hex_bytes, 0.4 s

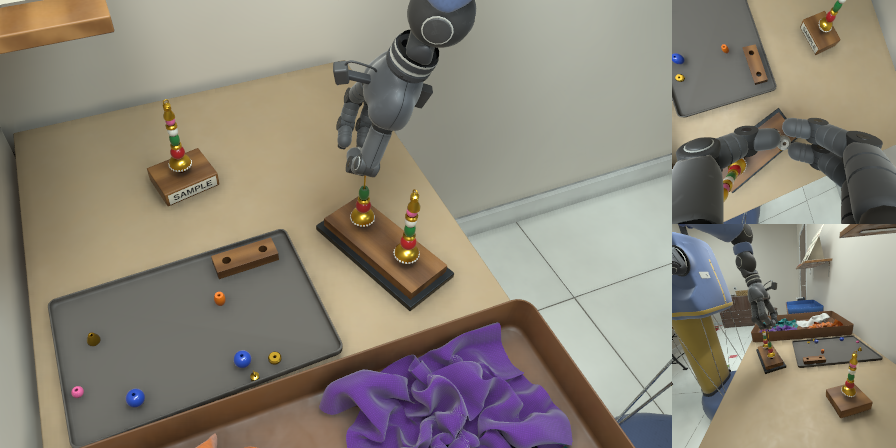R 27 631 701, -36 92 14, -1 -15 99, 5, tips 0 -16 159, 15 8 159, -15 16 161. Base. Camera 820, 1 75 66, 100 -1 0

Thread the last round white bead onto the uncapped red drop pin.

713844733800800800FFF800800800800800800800800800800800800
